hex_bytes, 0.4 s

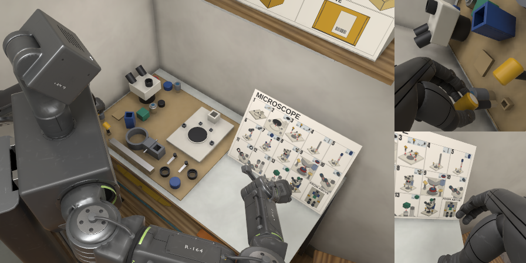R 219 1008 571, -10 95 29, 94 0 33, 55, tips 13 6 104, 20 73 105, 5 73 106, -8 34 55, -18 32 50. L -422 1182 1039, -33 90 27, -64 0 -77, 17, tips 12 -24 104, 20 -54 105, 5 -54 105, -8 -33 48, -18 -34 44. Base. Camera 1278, 0 78 62, 100 0 0

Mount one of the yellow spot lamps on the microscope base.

8017FB7FE8008008005278008008008008008008008008008008008008008008008BA65F5FA8687CA7F0F988008008008008008008008008008017F47F57FC7F47F6800800800
